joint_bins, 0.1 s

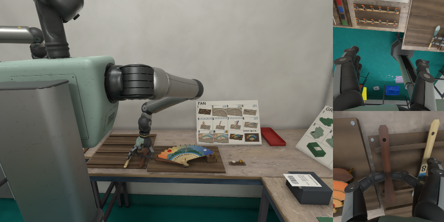R joints 74 38 -109 109 -58 -19 65, 409 -134 10, 0 13 -99, -1 99 13, 9, tips 0 -15 129, 23 88 139, 0 11 131, -23 88 139. L joints 161 55 -143 119 -84 35 -132, 418 359 416, -1 0 -100, 0 -100 0, 126, tips 0 76 145, 23 -74 147, 0 -74 147, -23 -74 147. Torso joints 821. Base. Camera -510 -392 632, 94 11 -33, 10 -99 -5

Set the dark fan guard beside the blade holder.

127 128 128 127 129 128 127 0 128 128 128 128 128 128 128 128 128 128 128 128 128 128 128 128 128 128 128 255 128 128 128 128 128 128 128 128 128 128 128 128 128 128 128 128
